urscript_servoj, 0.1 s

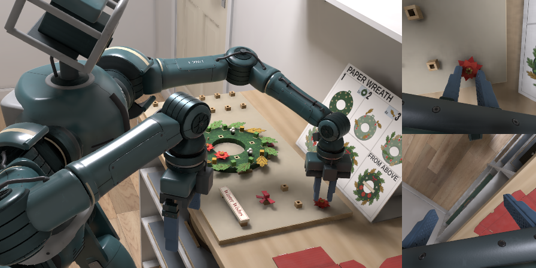R joints 128 56 -98 114 -61 103 -120, 363 -235 1150, 0 0 -100, 0 100 0, 110. L joints 93 39 -109 67 99 -75 -50, 573 301 891, 0 1 -100, 97 24 1, 24. Torso joints 393. Base. Camera 606 -987 1778, -24 83 -50, 95 30 3
servoj([2.2278, 0.9834, -1.7068, 1.9895, -1.0668, 1.7966, -2.1024]) # right
rq_move(0) # right
servoj([1.6220, 0.6819, -1.9106, 1.1638, 1.7259, -1.3041, -0.8719]) # left
rq_move(200) # left
set_torso([0.393])
set_base([0.000, 0.000, 0.0000])

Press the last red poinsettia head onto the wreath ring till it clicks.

servoj([1.6078, 0.6787, -1.9102, 1.1578, 1.7210, -1.2924, -0.8636]) # left
rq_move(216) # left
set_base([0.000, 0.000, 0.0001])
